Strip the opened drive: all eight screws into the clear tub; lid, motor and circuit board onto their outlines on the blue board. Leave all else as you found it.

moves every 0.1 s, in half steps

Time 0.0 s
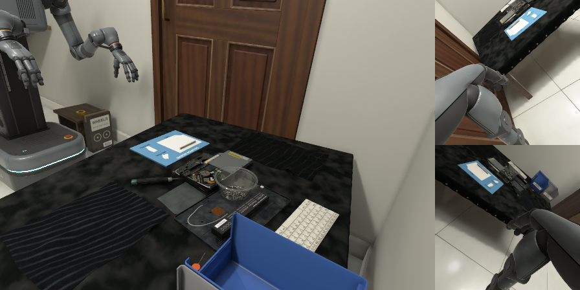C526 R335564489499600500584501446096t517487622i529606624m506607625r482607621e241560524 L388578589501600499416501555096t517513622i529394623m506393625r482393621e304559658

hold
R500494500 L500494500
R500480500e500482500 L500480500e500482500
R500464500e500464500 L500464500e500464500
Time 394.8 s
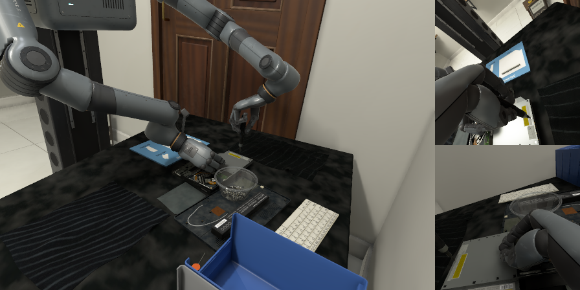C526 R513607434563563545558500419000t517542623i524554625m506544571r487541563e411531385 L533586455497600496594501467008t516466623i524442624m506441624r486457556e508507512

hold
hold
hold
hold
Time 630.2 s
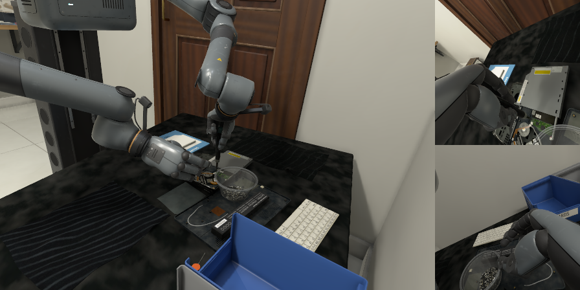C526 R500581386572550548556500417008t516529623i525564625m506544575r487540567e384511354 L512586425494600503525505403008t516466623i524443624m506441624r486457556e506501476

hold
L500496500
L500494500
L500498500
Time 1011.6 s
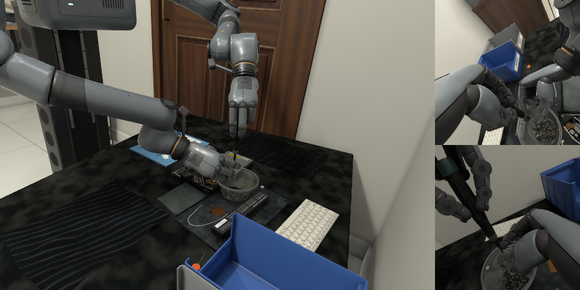C526 R521590400572550548556500417000t517534624i524557625m506544575r487540567e403523368 L520565401506600496506504600007t516466623i524443624m506441624r486457556e512498515

Rt499505500i499494500 L500516500
Rt499505500i499494500
Rt500502499i500497499
Rt501502499i500497498m500500498r500500498
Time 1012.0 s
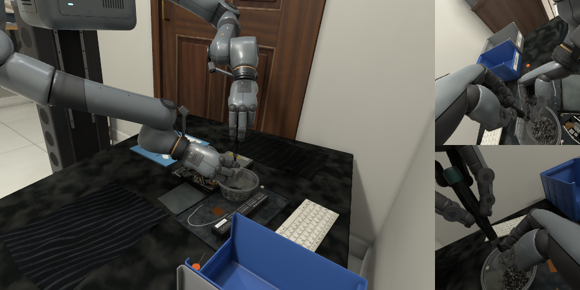C526 R521590400572550548556500417000t516536624i524552625m506544575r487540567e403523368 L520567401506600495506504600007t516466623i524443624m506441624r486457556e512499514

Rm500500497r500500497 L500494500
Ri500500499 L500488500
Ri500501499m500500498 L499482499
Ri500501499r500501499 L499478499
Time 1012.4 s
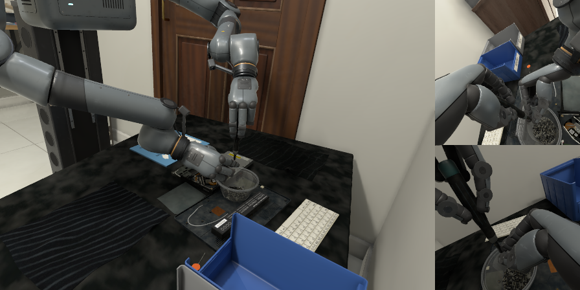C526 R521590400572550548556500417000t517536624i524550625m506544572r487540564e403523368 L520565401506600496506504600007t516466623i524443624m506441624r486457556e512499515

L500472500
Rt500505499i500498499 L500468500
Rt500505499 L500478500
Ri500499500 L500492500
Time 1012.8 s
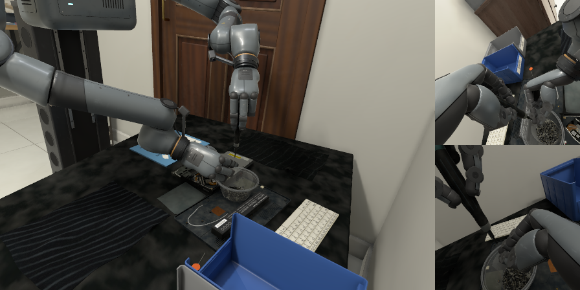C526 R521590400572550548556500417000t516537624i524548624m506544571r487541563e403523368 L520559401506600495506504600007t516466623i524443624m506441624r486457556e513496515

Rt501505499i500501500
Rm500500501r500499501
Rt501505499i500499499
Ri500499500
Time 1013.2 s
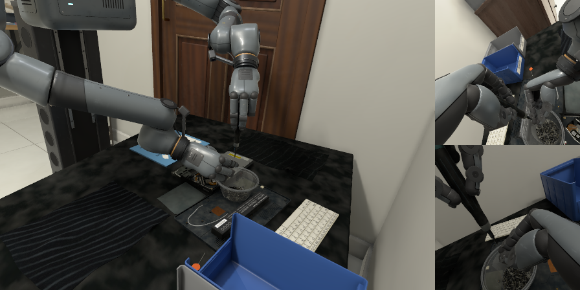C526 R521590400572550548556500417000t516538624i524548624m506544572r487540564e403523368 L520559401506600495506504600007t516466623i524443624m506441624r486457556e513496515

Rt501504499i500501500m500500501
Rr500500501
Rt501505499i500499499
Rt501504499i500501500
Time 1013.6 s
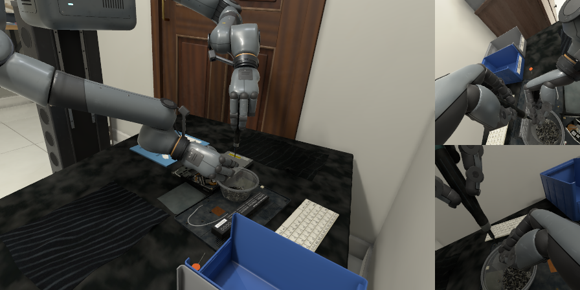C526 R521590400572550548556500417000t516538624i524549624m506544573r487540565e403523368 L520559401506600495506504600007t516466623i524443624m506441624r486457556e513496515

Ri500501500
Rt500503499
Rm500500501
Rr500500501
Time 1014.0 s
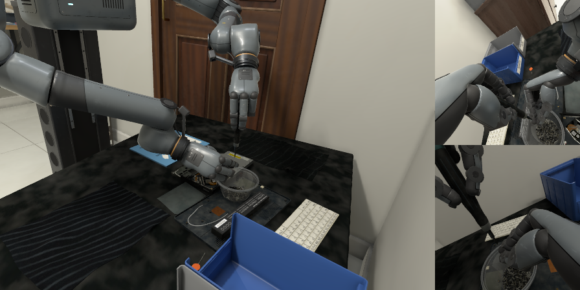C526 R521590400572550548556499417000t515538624i524549624m506544573r487540565e403523368 L520559401506600495506504600007t516466623i524443624m506441624r486457556e513496515

hold
hold
hold
hold
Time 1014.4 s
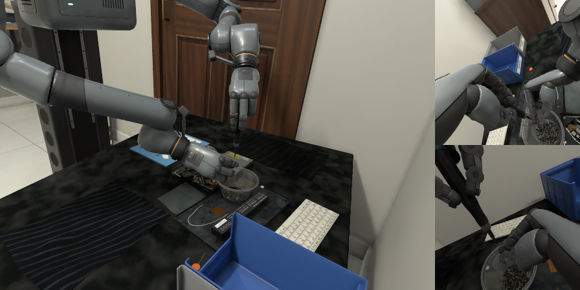C526 R521590400572550548556499417000t515538624i524549624m506544574r487540566e403523368 L520559401506600495506504600007t516466623i524443624m506441624r486457556e513496515

hold
hold
hold
hold
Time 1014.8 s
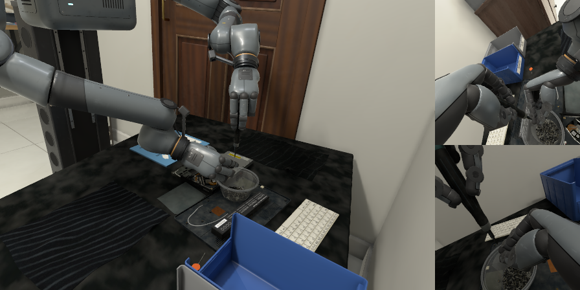C526 R521590400572550548556500417000t515538624i524549624m506544574r487540566e403523368 L520559401506600495506504600007t516466623i524443624m506441624r486457556e513496515

hold
hold
Ri500502500
hold
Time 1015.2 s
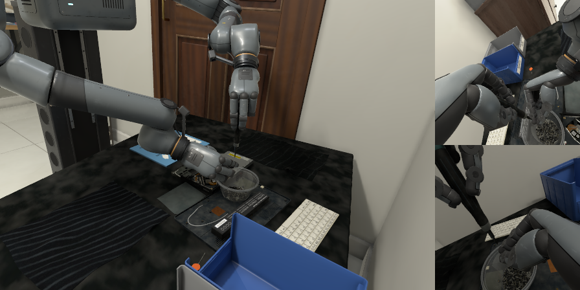C526 R521590400572550548556499417000t515538624i524549624m506544574r487540566e403523368 L520559401506600495506504600007t516466623i524443624m506441624r486457556e513496515

hold
hold
hold
Rt501503499
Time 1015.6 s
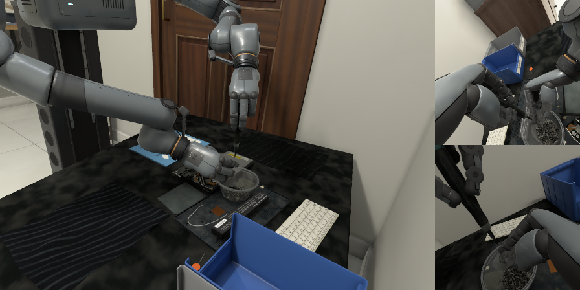C526 R521590400572550548556500417000t515538624i524549624m506544574r487540566e403523368 L520559401506600495506504600007t516466623i524443624m506441624r486457556e513496515

Rt501500499i501505501
Rt501494500i501511502m500500501
Rt500492500i501515501r500500501
Rt500493500i501515501
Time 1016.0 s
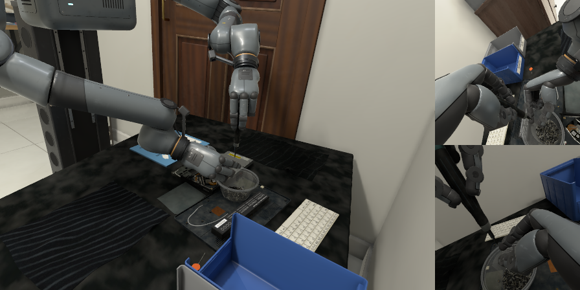C526 R521590400572550548556500417003t516532624i524558626m506544574r487540566e403523368 L520559401506600495506504600007t516466623i524443624m506441624r486457556e513496515

Rt500496500i501507499
Ri500502499
hold
Rt501500500
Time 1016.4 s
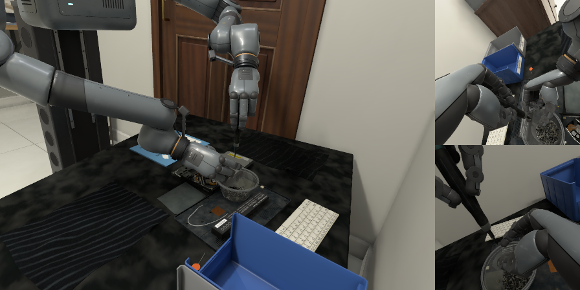C526 R521590400572550548556500417007t516530624i525563625m506544575r487540567e403523368 L520559401506600495506504600007t516466623i524443624m506441624r486457556e513496515

hold
R497498500
R487496493
R474492483
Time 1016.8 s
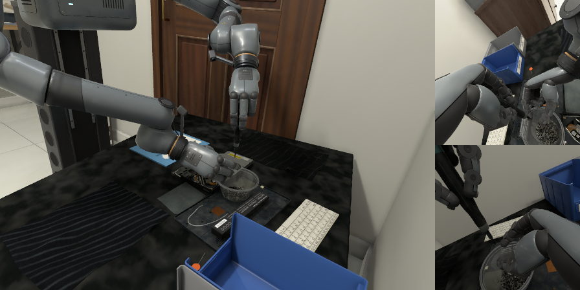C526 R519589399572550548556499417007t517530623i525563625m506544575r487540567e401522367 L520559401506600495506504600007t516466623i524443624m506441624r486457556e513496515

R454482469
R439476457
R430476451
R435476455
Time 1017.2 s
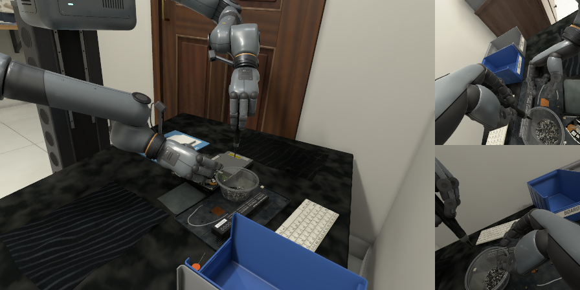C526 R506584390572550548555499417007t517530623i525563625m506544575r487540567e389518359 L520559401506600495506504600007t516466623i524443624m506441624r486457556e513496515

R450482468
R470490482
R489496492
hold
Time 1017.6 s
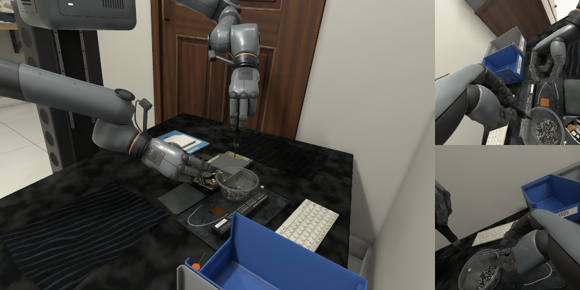C526 R500582386572550548556499417007t517530623i525563625m506544575r487540567e382514355 L520559401506600495506504600007t516466623i524443624m506441624r486457556e513496515

hold
hold
hold
hold
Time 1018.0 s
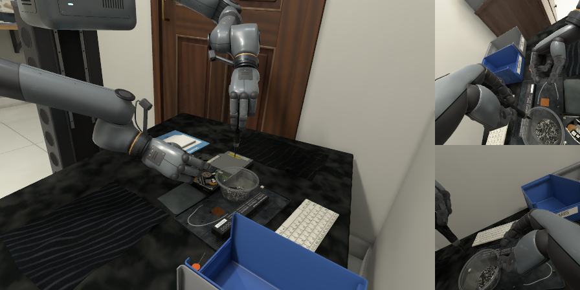C526 R500583386572550548556499417007t517530623i525563625m506544575r487540567e382514356 L520559401506600495506504600007t516466623i524443624m506441624r486457556e513496515

hold
hold
hold
hold
